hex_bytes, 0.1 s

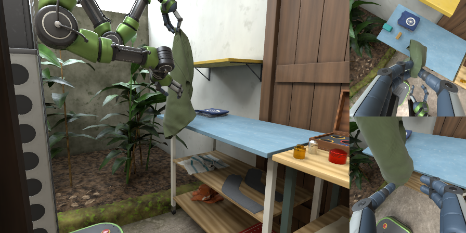R -11 71 984, 41 61 68, 86 0 -51, 51, tips 0 -35 145, 12 34 146, -12 34 147. L -4 -250 1166, 25 91 34, 81 0 -58, 2, tips 0 22 143, 12 4 145, -12 3 145. Base. Camera 1073, 0 18 98, 100 0 0

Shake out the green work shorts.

7FA81A7F880080080095C8008008008008008008008008007ED7FF8347DD81A85EFFF800800800800800800800800800800800800
